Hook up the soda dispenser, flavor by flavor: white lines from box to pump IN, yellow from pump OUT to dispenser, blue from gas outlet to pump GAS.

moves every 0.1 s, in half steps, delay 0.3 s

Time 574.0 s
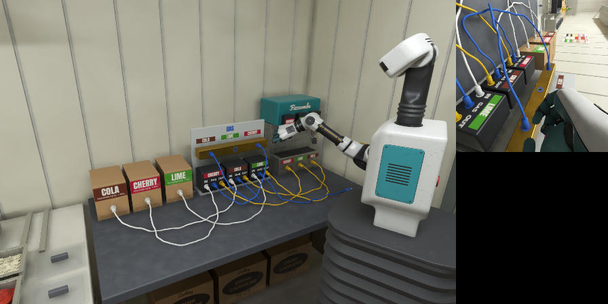C522 R566632619462564567413501450012t517528606i518565608m507544574r490541566l479539560e657627549

R554524491489524485500
R562532491486530483500
R566536490484534482500
R563536486484534484500
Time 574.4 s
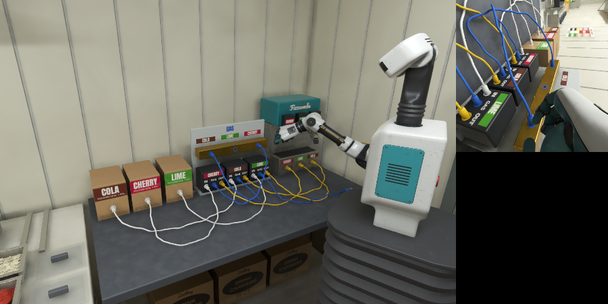C522 R571634619470568567410503456012t517528606i518565608m507544574r490541566l479539560e659627549

R563534486486536483500
R561532487489536485500
R558532486489538487500
R558532486490538488500
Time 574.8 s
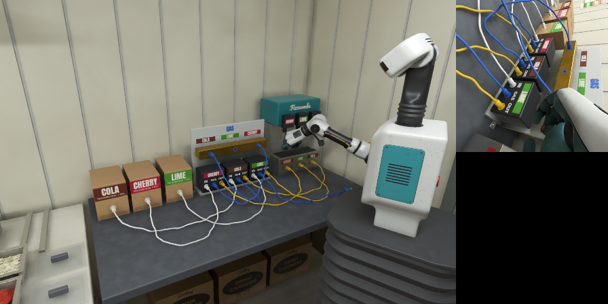C522 R585642617493577563403510476012t517528606i518565608m507544574r490541566l479539560e668626548

R556528486491538490500
R556526486493540492500
R554524485496540493500
R554524485498540492500
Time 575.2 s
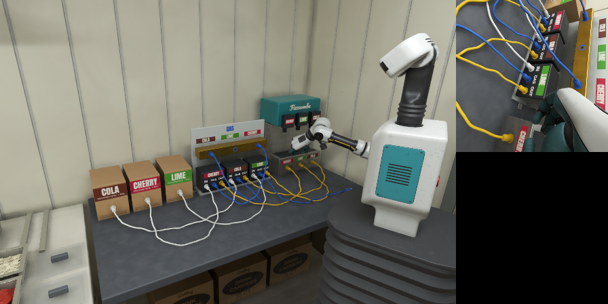C522 R597649615515581557402518500012t517528606i518565608m507544574r490541566l479539560e676624546

R552522486500540494500
R552520486501540496500
R552518486503540497500
R552516486506540498500
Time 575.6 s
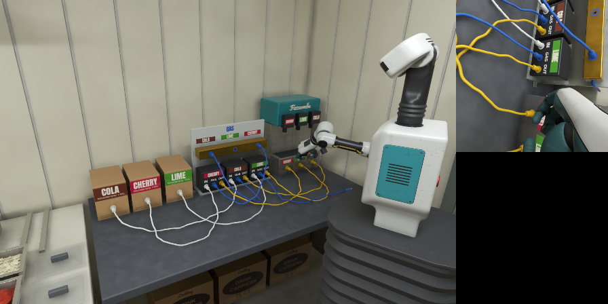C522 R609655612533582548406523526012t517528606i518565608m507544574r490541566l479539560e682621544

R552516486510540499500
R550514486513540500500
R552516486513540502500
R554516485516538503500e530470495
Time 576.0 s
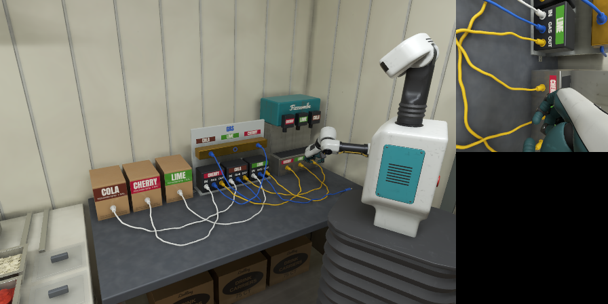C522 R620659609546580539417523551012t517528606i518565608m507544574r490541566l479539560e688618543

R558522484520536502500e532458494
R564526482520534502500e530450501
R565534481520528502500e525442507
R565538481517524501500e523460499
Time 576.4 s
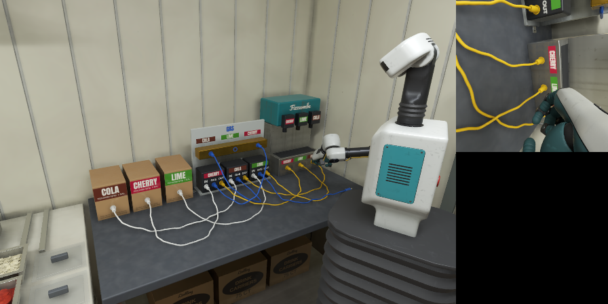C522 R631662606554577533433515573012t517528606i518565608m507544574r490541566l479539560e694613542

R571546479515520500500e518464498
R581552478513518496500e515466500
R586552479511514494500e517474495
R582550480506510494500e525510473
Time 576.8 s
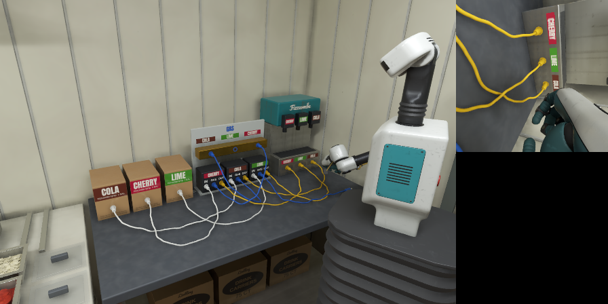C522 R644670603559574533448504585012t517528606i518565608m507544574r490541566l479539560e699604542

R563540486505508494500e531552446
R533532492e526584431
R506524494e511586436
R494512495e502552461
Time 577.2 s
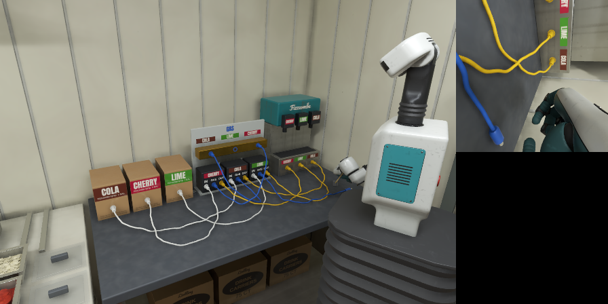C522 R661680599564570532456500590012t517528606i518565608m507544574r490541566l479539560e703600539

Re500518485
hold
hold
hold
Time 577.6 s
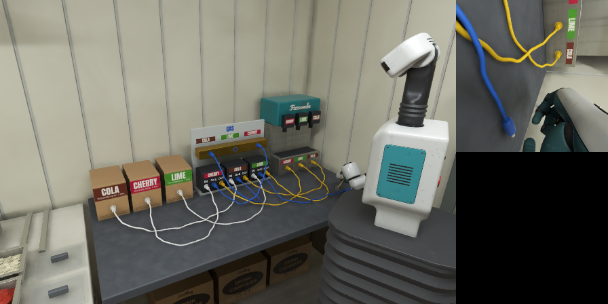C522 R663684598565569531457500590012t517528606i518565608m507544574r490541566l479539560e707614528

hold
R496496499
R494498500
hold
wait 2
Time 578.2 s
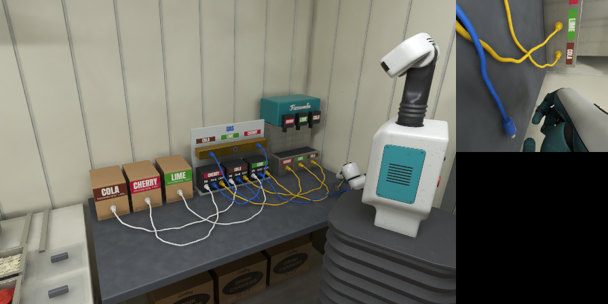C522 R663684598565569532457499590012t517528606i518565608m507544574r490541566l479539560e707615528

R500508500
R497522499
R497536499497502499500
R495542497
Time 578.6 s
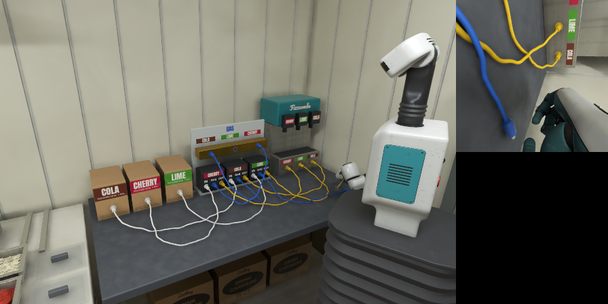C522 R663685598565569532457499590012t517528606i518565608m507544574r490541566l479539560e706616527

R497538499
R497528497
R497512499
hold
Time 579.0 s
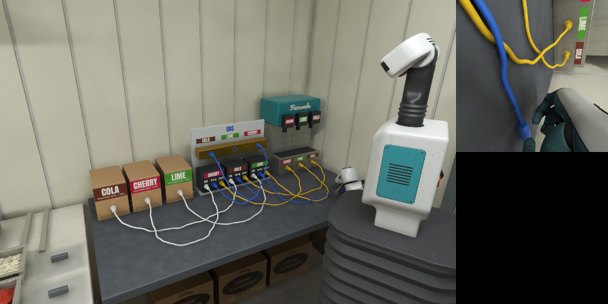C522 R663692598566569530458501591012t517528606i518565608m507544574r490541566l479539560e703628520

hold
Ri500501500
hold
Rt500505500i500495500
Ri500495500
R497498499500502500500
Ri500495500
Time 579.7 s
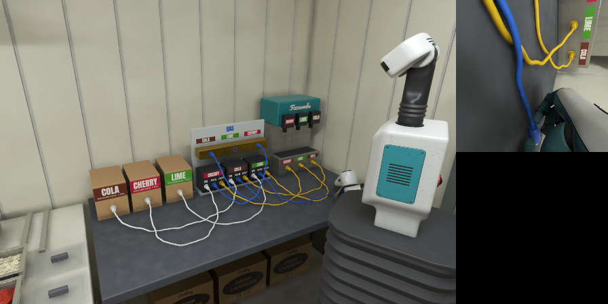C522 R663695598566569530458501591012t517528606i518566608m507544574r490541566l479539560e701632516

Rt500498500i500498500
Rt501501499i501496498m500500499r500500498l500501498
Rt501505497i501494496m500500497r500500497l501500497
Rt501507497l501501497
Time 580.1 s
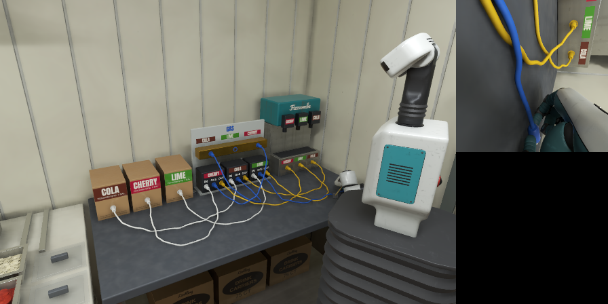C522 R663695598566569530458500591006t517532606i518562608m507544574r490541566l479539560e701633516

Rt501508497i501493497m500500497r500500497l501501497
Rt500506498i501494498m500500497r500500497
Rm500500497l500500498
Rm500500497r500500497l500500498
